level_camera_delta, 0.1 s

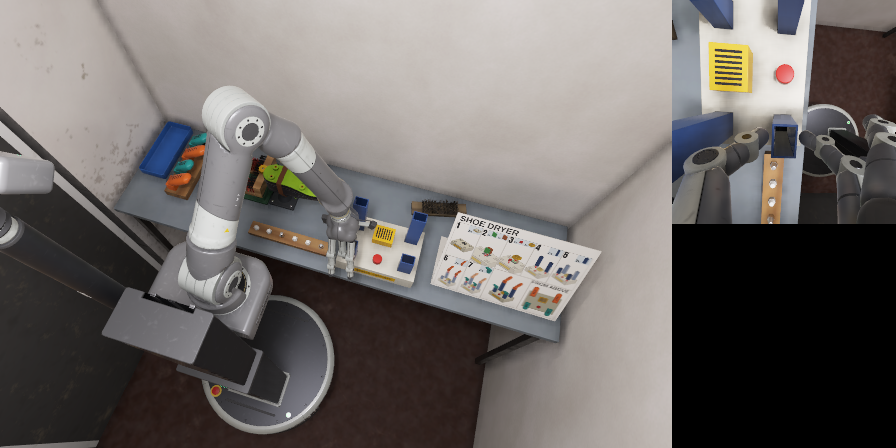R 38 1221 530, 18 98 -10, -29 -5 -96, 40, tips 0 -33 175, 30 108 170, 0 31 178, -30 113 167. Base. Camera 1368, -1 90 44, 100 1 0

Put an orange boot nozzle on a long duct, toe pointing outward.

R500497500500500500505t500496500i500514490m500504500r500510492 B500500500
